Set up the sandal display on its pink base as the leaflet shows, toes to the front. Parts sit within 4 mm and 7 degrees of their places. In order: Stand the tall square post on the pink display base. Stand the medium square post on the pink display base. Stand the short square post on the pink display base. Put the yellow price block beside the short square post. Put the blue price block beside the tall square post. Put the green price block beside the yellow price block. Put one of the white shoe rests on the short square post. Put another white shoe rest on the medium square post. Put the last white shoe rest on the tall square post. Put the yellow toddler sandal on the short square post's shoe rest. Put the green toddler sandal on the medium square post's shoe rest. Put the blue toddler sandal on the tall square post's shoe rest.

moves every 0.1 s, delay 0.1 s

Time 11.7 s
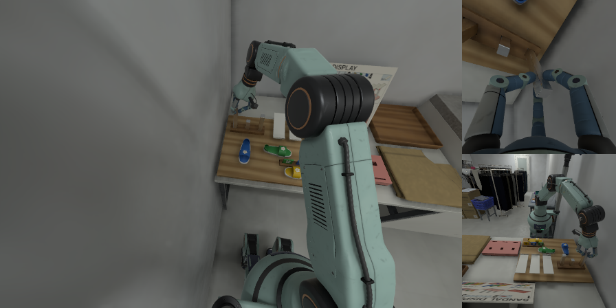C559 R507625386473596504405472513017t500485644i515507645m484507645e540546300

R500489500
R500483500i490498496
R500485500
R500490500
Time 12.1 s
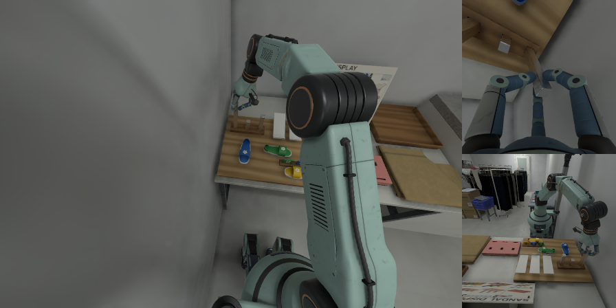C559 R507619385473596504405472513017t500485644i515507645m484507645e540545300

R500495500
Rm511498496
R500499500
hold
R500499500m511498495
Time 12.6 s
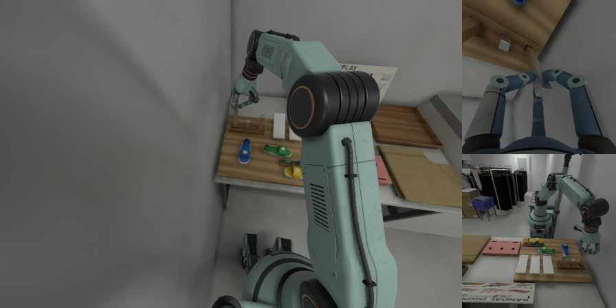C559 R507618385473596504405472513017t500485644i516507645m484507646e540545299

R501493500
R502485499i489498495
R508473495500502500500
R516465490499505499500
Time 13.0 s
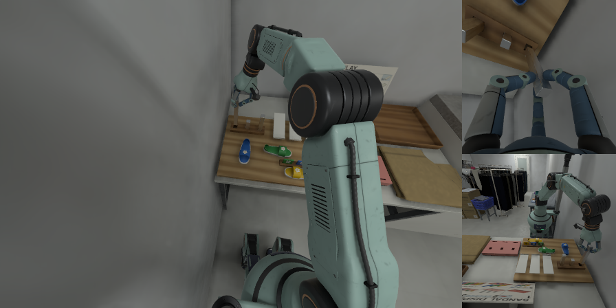C559 R508612385473596504405472515017t500485644i516507645m484507645e541542297

R527463483499508499500
R535467478499511499500
R541473475498514498500
R545479475498515497500
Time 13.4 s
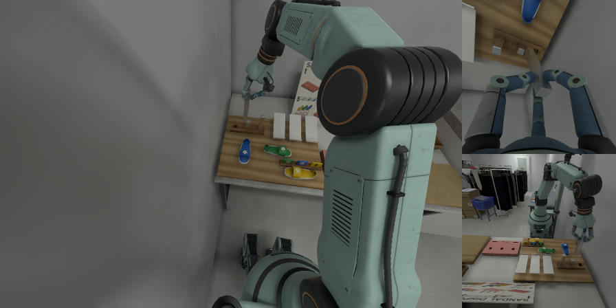C559 R523598376476597507408475530017t500485644i515507645m484507645e547528286

R546485475498515498500
R548488475498514498500
R549491476499514498500
R549494477499515498500
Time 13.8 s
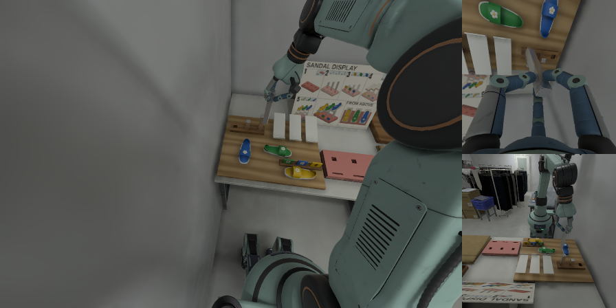C559 R544592365480597511417477551016t500485644i515507645m484507645e554518273

R549496477499515498500
R551497477499515498500
R550499479499515498500i489499495
R551500480499515499500
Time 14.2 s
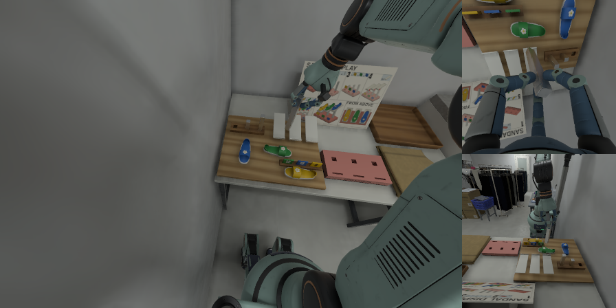C559 R566591355485598514430479569016t500485644i515507645m484507645e559513263

R551502480500515499500
R551503480500515499500
R552504481500515499500
R552505483501515499500
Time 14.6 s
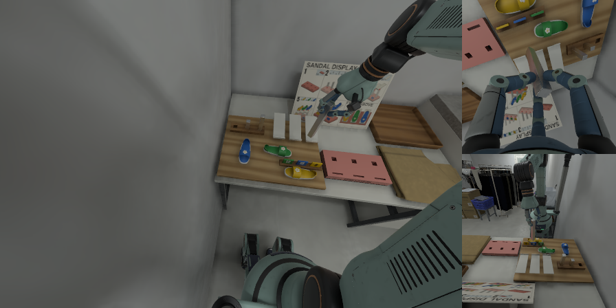C559 R589592346489598517448479583017t500486644i515507645m484507646e563511259

R552506483501515499500
R552507483500515499500t500501499
R552508485501515499500m512498495
R552509486501516499500
